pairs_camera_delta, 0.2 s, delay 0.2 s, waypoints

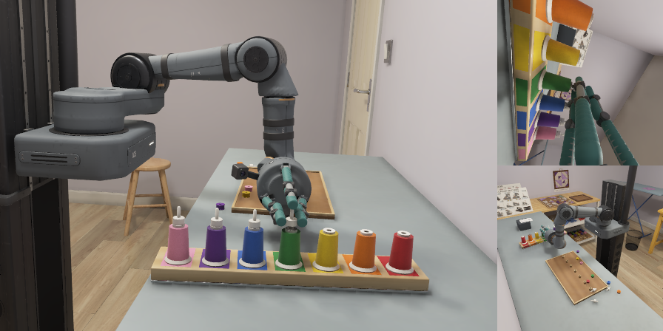R 66 75 719, 0 22 -98, 89 -45 -10, 21. Base. Camera 335, 5 -97 -22

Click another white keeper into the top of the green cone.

position x=+0 y=+6 z=+1 grip=-21 | base forward=+0 left=+1 turn_left=+0.0
